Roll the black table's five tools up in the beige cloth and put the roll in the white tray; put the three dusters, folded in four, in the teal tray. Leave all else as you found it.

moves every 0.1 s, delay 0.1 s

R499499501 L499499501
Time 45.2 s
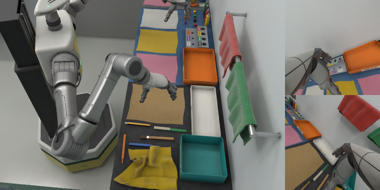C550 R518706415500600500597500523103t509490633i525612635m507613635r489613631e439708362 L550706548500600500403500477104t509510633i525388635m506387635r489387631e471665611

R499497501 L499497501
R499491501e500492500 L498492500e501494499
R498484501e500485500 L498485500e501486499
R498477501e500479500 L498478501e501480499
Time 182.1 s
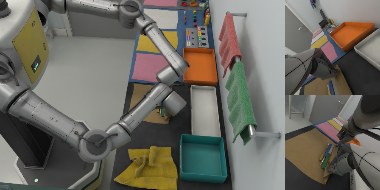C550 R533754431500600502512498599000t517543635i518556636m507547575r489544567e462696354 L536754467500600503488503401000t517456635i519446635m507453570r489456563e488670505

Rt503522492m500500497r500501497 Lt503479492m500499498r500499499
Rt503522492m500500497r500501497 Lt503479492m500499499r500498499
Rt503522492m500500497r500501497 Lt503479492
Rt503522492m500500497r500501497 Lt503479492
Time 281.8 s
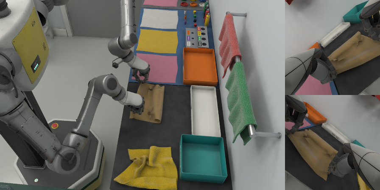C550 R495752430502600500600498497000t518545634i518558635m507547573r489545565e426735361 L502752478502600500402502520000t517457632i518442633m507451567r489454560e475655557

Lt501489496
Rm500500501 Lt501489496
Rt500497500i500503500m500500502r500499502 Lt501489496
Rt498486501i499513501m500501504r500499504 Lt501489496
Rt497481500i498518500m500501504r500499505 Lt501489496
Rm500501503r500499504 Lt501489496
Rm500500502 Lt501489496
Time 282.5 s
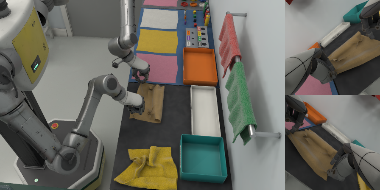C550 R495752431502600500600498497016t515528634i517574636m507548578r489544570e426735361 L502752478502600500402502520000t517457632i518442633m507451567r489454560e475655557

Rm500500502r500500501 Lt501489496
Lt501489496
Rt500500501m500499501 Lt501489496
R499500500m500499501 Lt501489496
Rt500501500 Lt501489496
R499501500t500501500 Lt501489496
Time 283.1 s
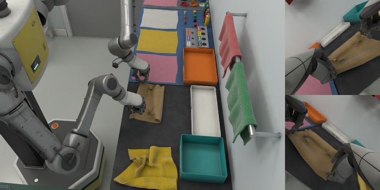C550 R495752431502600500600498497020t514526634i516576635m507547580r489543571e426735361 L502752478502600500402502520000t517457632i518442633m507451567r489454560e475655557

R498501500 Lt501489496
R498501500 Lt501489496
R499501501 Lt501489496
R499501501 Lt501489496
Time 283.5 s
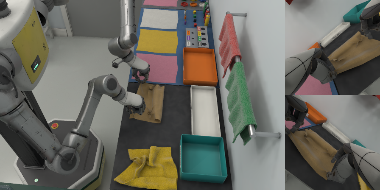C550 R495753431502600500600498497019t515526634i516576635m507547580r489543571e426735361 L502752478502600500402502520000t517457632i518442633m507451567r489454560e475655557

R499501500 Lt501489496
R499501500 Lt501489496
R499501500 Lt501489496
R498502500 Lt501489496
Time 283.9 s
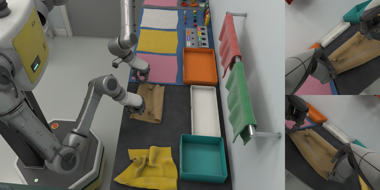C550 R495754431502600500600498497019t515526634i516576635m507547580r489543571e426736361 L502752478502600500402502520000t517457632i518442633m507451567r489454560e475655557

R498503500 Lt501489496
R498504501 Lt501489496
R499505501500500499500 Lt501489496
R499505501 Lt501489496
